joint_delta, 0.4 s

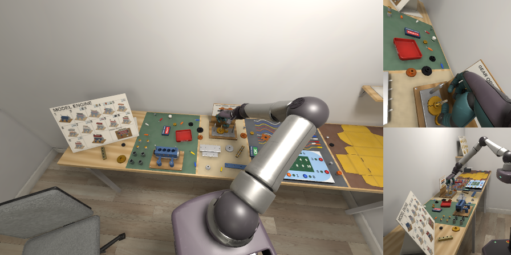R joints 58 66 37 83 8 22 -78, 588 -221 114, 2 2 -100, 90 44 2, 15, tips 17 26 106, 17 68 108, 6 44 74, -10 40 65, -21 40 60. Torso joints 859. Base. Camera 16 132 879, 61 -16 -78, -25 -97 0

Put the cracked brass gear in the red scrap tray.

R485595495428483485470501t500500500i500501500m500500499r500500500l499500499 B500500500
